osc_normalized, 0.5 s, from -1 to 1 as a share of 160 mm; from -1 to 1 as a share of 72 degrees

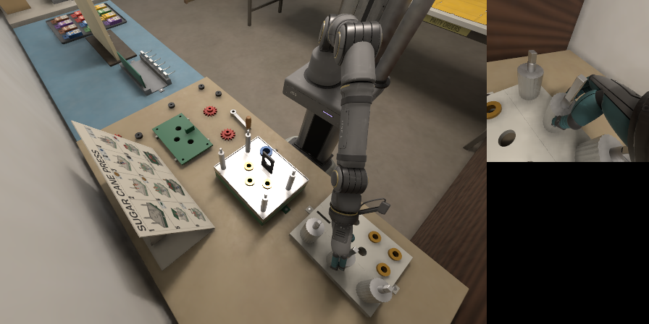R 540 423 97, -10 37 -92, 97 26 0, 44, tips 12 10 105, 16 67 105, 3 66 106. Base. Camera 805 325 718, -38 -40 -83, -72 70 -1

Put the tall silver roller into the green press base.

[0.006, -0.016, 0.351, -0.003, 0.003, -0.007, 0.28, 0.000, 0.000, 0.000, 0.000, 0.000, 0.000, 0.000, 0.000, 0.000, 0.000, 0.000, 0.000]
